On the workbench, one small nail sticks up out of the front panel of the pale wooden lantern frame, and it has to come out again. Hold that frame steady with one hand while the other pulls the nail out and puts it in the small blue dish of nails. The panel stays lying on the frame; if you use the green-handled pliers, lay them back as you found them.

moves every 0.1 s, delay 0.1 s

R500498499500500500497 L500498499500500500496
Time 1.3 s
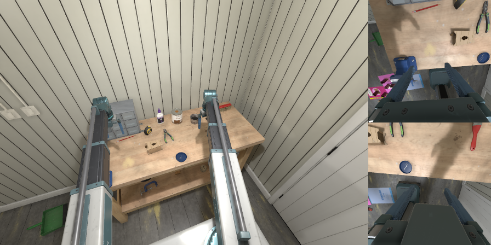C544 R538682429500600500595500532080e537619403 L393682410500600500595500533080e401619386

R495498501501500500500 L502498500502502501500
R488498505503501501493 L506498502505506501490
R480498509505502502500 L509497504507510502500
R475497513506502502489 L512496506510512502493
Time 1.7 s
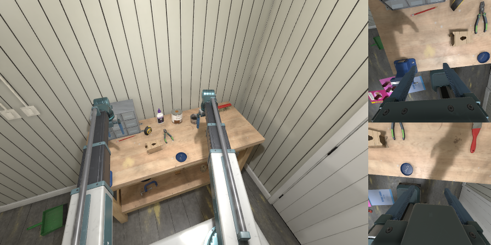C544 R535682431499600503595500531080e535619403 L395682411499600504596500527070e402619385

R472497515507503502500 L514495508511514502500
R471496515508503503484 L514494508511514502494
R471496515508503503500 L514493508512515502500
R470495515508502502496 L514492507512515501494
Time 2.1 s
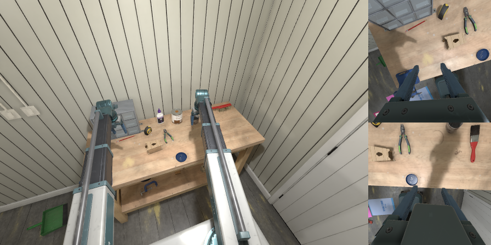C544 R523681437496599513596500527064e527619404 L400681414498598519600500507058e408619379

R471495515508502502500 L514491507512514500500
R471494515508503502495 L514490508512514499494
R471494515507503502500 L514489508512514498500
R471494515507502502496 L513488508511515498494
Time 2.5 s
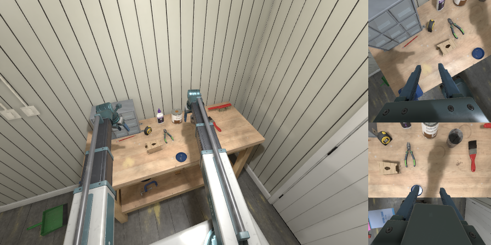C544 R511680444495597524597499524055e518619404 L407677418505593536599500486046e411619372

R472493515508502502500 L513487508511515497500
R471492514508503502496 L514486508511514497494
R471492514508503502500 L514485507511514496500
R472492515507502502496 L514484507511514495494
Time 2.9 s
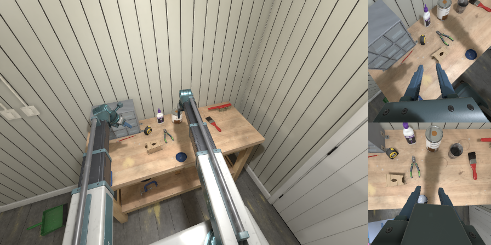C544 R498678451493594535598500520047e508619404 L412673422518586548594500465034e409619368

R472491515507502502500 L514483507511515495500
R472491515508503502495 L514482508511515495494
R472490514508503501500 L514482508510515494500
R472490514508502501496 L514481508509514493493
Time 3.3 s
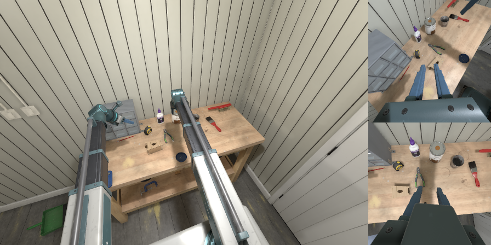C544 R487675458493589545599500516038e498619405 L418667426535576555584501446022e405619367

R472490515507502501500 L514480508509514493500
R473490515507503501496 L514479507509515492495
R473489515508503501500 L514478507509515492500
R473488514508502501496 L514478508508514491497
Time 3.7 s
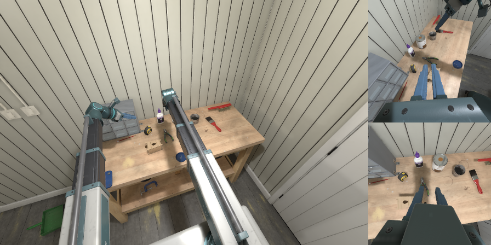C544 R475672465494584554599500512030e487619407 L424659429554564554571500429009e400619371

R473488514507502501500 L515477508507514491500
R473488514507503501500 L515476508507515491495
R476489512506502501500 L512479506506513492500
R482491508505501501500 L509483504504509493500
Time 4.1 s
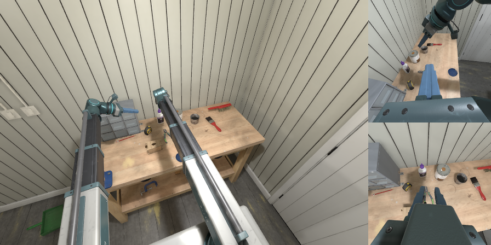C544 R463668471495578563600500509026e477619408 L430651433573550547554500416000e395619379

R491493504 L506489502502505496500
R497496501501501500497 L503494500
R500497499500500500497
hold
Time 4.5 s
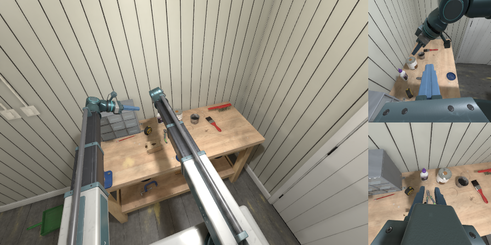C544 R459666474495575565600500507026e472619409 L432648434578545544549500413000e393619383

R501497499500500500500
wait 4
R501498499
R501500499 L501499499
R501503499e500506501 L501503499e499506501
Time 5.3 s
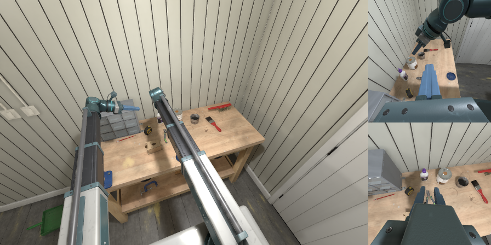C544 R459666474495575566600500508023e472619409 L432648434578545544549500413000e393619383

R500508499e500510500 L501508499e499510501
R500512499e500514500 L500512499e499514501
R500515498e500518500 L500515499e499518501
R501519498e500520501 L500519498e499520501
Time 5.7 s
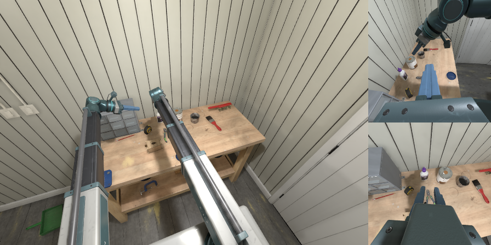C544 R459666474495576565600500508023e472619409 L432648434578545544549500413000e393619384

R501522499e500522502 L501522498e500522502
R501526499e500523504 L501526499e501523502
R500526499e499523504 L501526499e501523503
R500525499e499523503 L500524499e500523502
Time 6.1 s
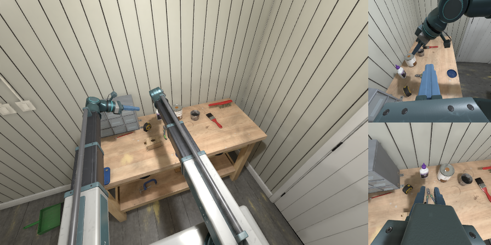C544 R460667473495576565600500508023e472619409 L432648434577546543549500413000e393619384

R500524499e500522502 L500523499e499522502
R500525499e500523502 L500524499e500523502
R501524499e500522502 L501524499e500522502
R501523499e500522501 L501523499e500522502
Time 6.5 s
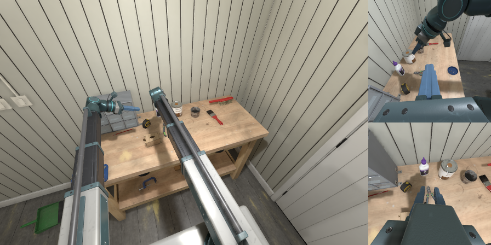C544 R459667474495577564600500508023e472619410 L432649434577547543549500413000e393619384

R501523499e500523501 L501522499e499523501
R500524499e499523501 L500523499e499523501
R500524499e499522502 L500523499e499522502
R500524499e499522501 L500523499e499522501
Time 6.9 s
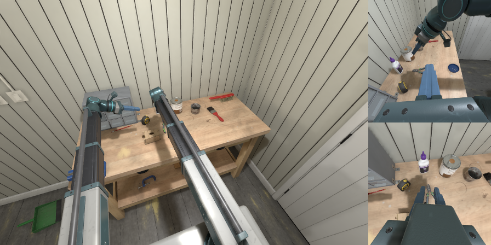C544 R460667474495577564600500508023e472619410 L432649434577547543549500413000e393619384

R500524499e500523501 L500523498e500523501
R500524499e500522502 L500524498e500522501
R500524499e500522502 L501524499e500522502
R501523499e500523501 L501522499e499523502
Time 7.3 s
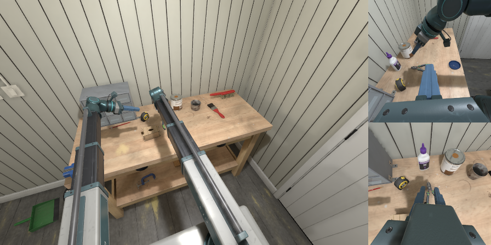C544 R459667474495577564600500508023e472619410 L432649434577547543549500413000e393619384

R501525499e500523501 L501523499e500523502
R501524499e500523502 L500524499e499523502
R500524499e500523501 L500523499e499523502
R500523499e500523500 L500522499e499523502
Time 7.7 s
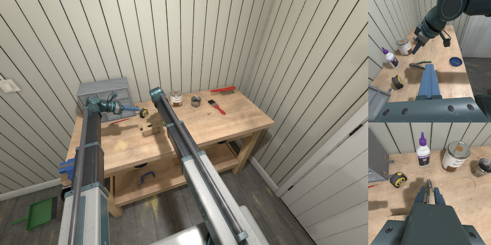C544 R460667474495577564600500508023e472619410 L432649434577547543549500413000e393619384

R500524499e500523501 L500523499e499523502
R501524499e500522501 L501523499e500522502
R501524499e500523501 L501523499e500523502
R500524499e500523501 L501523499e500523502
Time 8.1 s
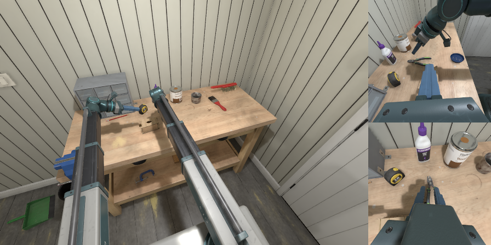C544 R460667474495577564600500508023e472619410 L432649434577547543549500413000e393619384

R500523499e500523501 L500523499e499523502
R500523499e500522501 L500523499e499522502
R501523499e500523501 L500522499e499523502
R500522499e500523500 L500521499e499523502
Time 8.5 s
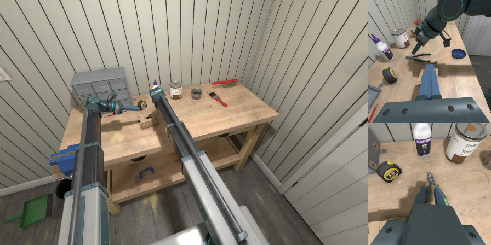C544 R460667474495576564600500508023e472619410 L432649434577547543549500413000e393619384

R500518499e500523498 L500518499e498523501
R500514499e500518498 L500513499e498518501
R501508499e500512500 L501508499e499512501
R501503499e500506501 L501503499e500506502
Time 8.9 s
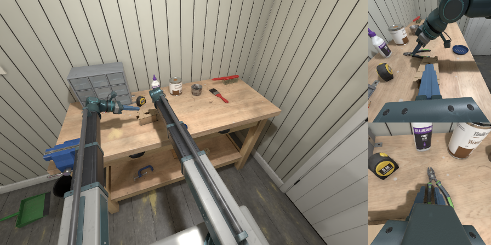C544 R459666473495575565600500508023e472619409 L432648434578545544549500413000e393619383

R501500499e500503501 L501500499e499503502
hold
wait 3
R500499499 L500499499
R500500499 L500500499
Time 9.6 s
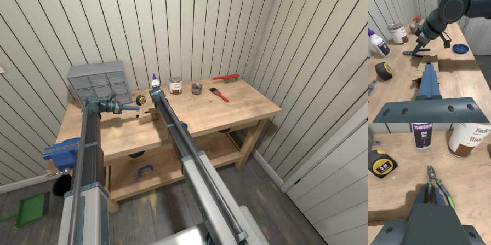C544 R460666474495575565600500508023e472619409 L432648434578545544549500413000e393619383

R500501499 L500501499
R500501499 L500501499
R500502499 L501502499
R501502499 L501502499
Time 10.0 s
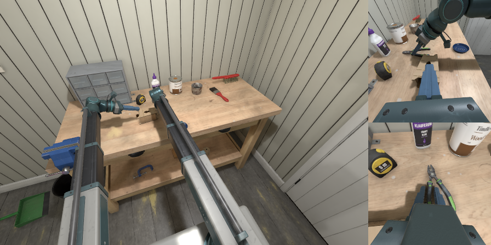C544 R459666473495576565600500508023e472619409 L432648434578545544549500413000e393619383

R501502500 L501502500
R501502500e500505501 L500502500e499505502
R500503499e500506500 L500503499e499506502
R500503499e500506500 L500503499e499506501
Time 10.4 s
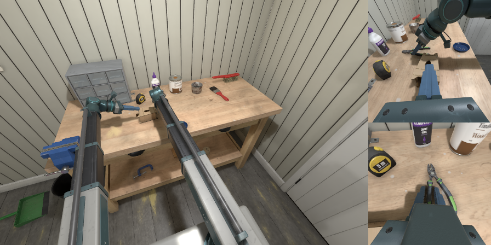C544 R460666474495575565600500508023e472619409 L432648434578545544549500413000e393619384

R500503499e500505500 L500503499e499505501
R500502499e500505500 L500502499e499505501
R501502499e500505500 L501502499e499505501
R501501499e500504500 L501501499e500504501
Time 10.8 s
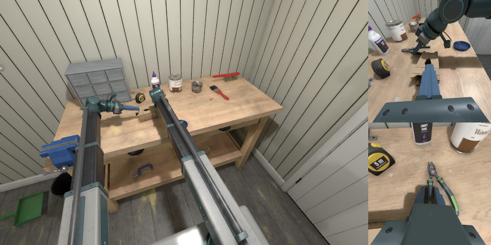C544 R459666474495575565600500508023e472619409 L432648434578545544549500413000e393619384

R501501499e500504501 L501501499e499504501
R500500499e500503501 L500501499e499503501
R500500499e500503501 Le499502502
Re500502501
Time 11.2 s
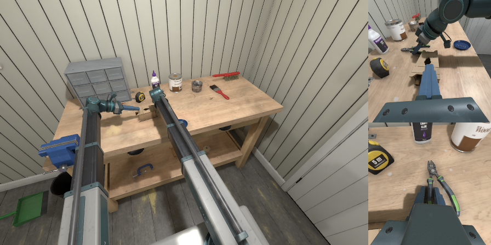C544 R460666473495575565600500508023e472619409 L432648434578545544549500413000e393619384

hold
hold
R500498500500500500540
hold
hold
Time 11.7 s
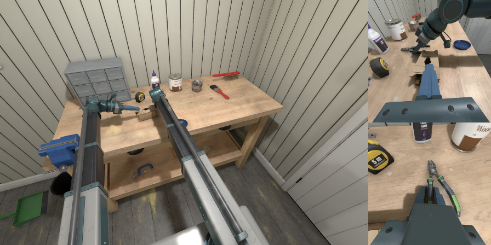C544 R459667474495576565600500508023e472619409 L432648434578545544549500413000e393619384

hold
hold
R501498499
hold
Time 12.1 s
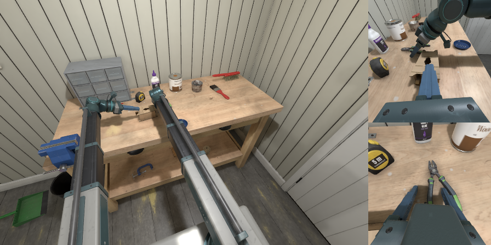C544 R459667474495576565600500508063e472619409 L432648434578545544549500413000e393619384

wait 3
R501498499501500500460
R501498499501500500460
R501498499501500500460
hold
R500498499500500500460
R500498499500500500463
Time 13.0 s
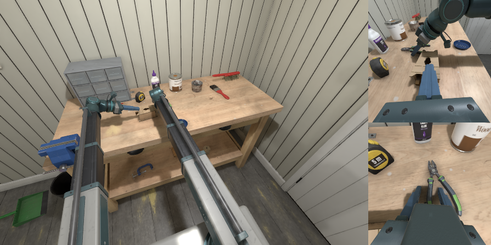C544 R460666473495575566600500508037e472619409 L432648434578545544549500413000e393619384

hold
hold
hold
hold
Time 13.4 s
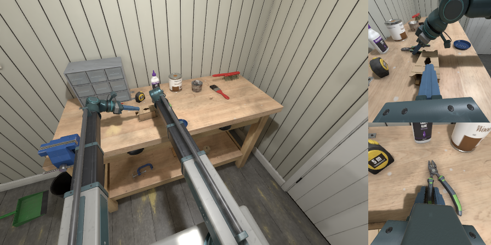C544 R460666473495575565600500508015e472619409 L432648434578545544549500413000e393619384

hold
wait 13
R500494500e500497501 L500494499e499497501
R500487500e500489501 L500487499e499489501
R500477499e500482500 L501478499e499482501
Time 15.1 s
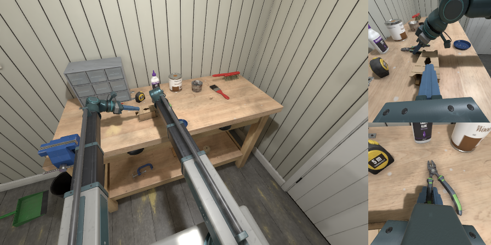C544 R460667473495576565600500508015e472619409 L432648434578545544549500413000e393619383

R501471498e500478497 L501472499e499478501
R501469498e500477497 L501470499e498477501
R501471499e500477499 L500472499e498477501
R500476500e499478502 L500477499e500478502
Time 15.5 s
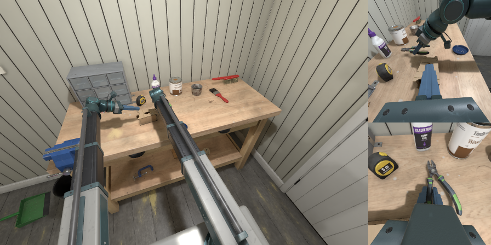C544 R460666473495575566600500508015e472619408 L432647434578545544549500413000e393619383

R500485500 L500486499
R500494499500500500500
hold
hold
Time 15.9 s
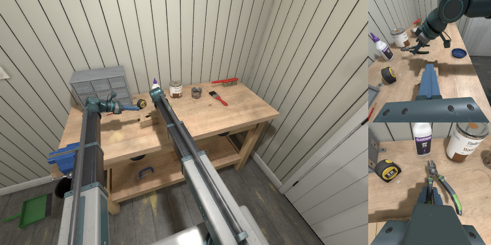C544 R459667474495576565600500508015e472619409 L432648434578546544549500413000e393619384

hold
R503497496501497500500 L502499499500501500500
R505497493501494500500 L504500500500502501500
R508498488500489500500 L506501500500503501500
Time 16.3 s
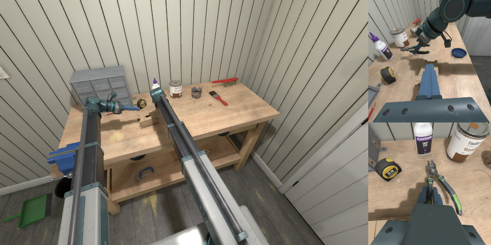C544 R460666473493575565599500511015e473619408 L432648434578546543548500412000e393619384

R509498484500484500500 L508502500499504502500
R511498482500483500500 L508503500499504502500
R511497482500483500500 L509503501499504503500
R510497482500482500500 L509503500499504503500
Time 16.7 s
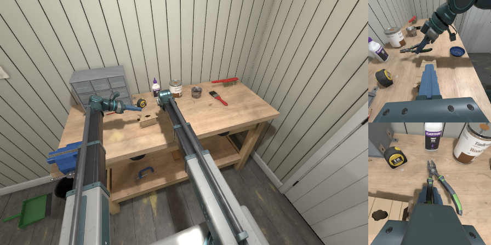C544 R464666466479575562595500532015e483619404 L435650435579548538543500410000e394619387

R510497482500482500500 L509503500499504503500
R509497482500483500500 L508503500499504502500
R508497482500483499500 L508503501499504502500
R508497483501482499500 L508503501499504502500
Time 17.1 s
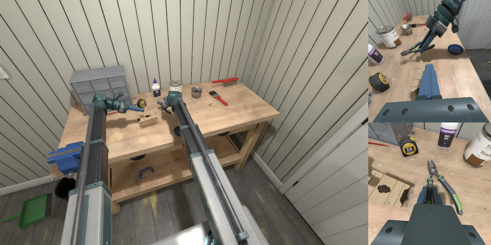C544 R467666459464575555583500555015e495619401 L439652435579552533538500407000e397619390

R508498482500482500500 L508503500499504502500
R508498482500482500500 L508503500499504503500
R506497482500483500500 L508503501499504503500
R506497482500483500500 L508503501499505503500
